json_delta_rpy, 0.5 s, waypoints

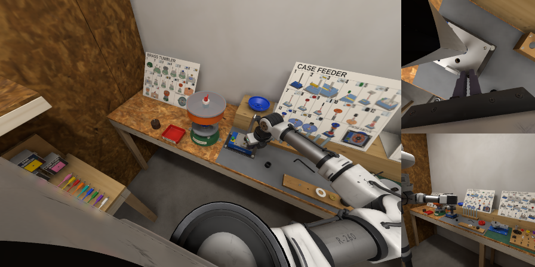R 732 -52 60, 16 11 -98, 59 -81 1, 8. Base. Camera 241 29 672, 60 24 -77, 37 -93 0

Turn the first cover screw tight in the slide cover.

{"arm": {"position": {"x": -0.5, "y": -2.3, "z": 0.0}, "rotation": {"roll": 0.4, "pitch": 0.3, "yaw": -57.4}, "grip": 0.05}, "base": {"forward": -0.1, "left": -0.1, "turn_left": 0.0}}
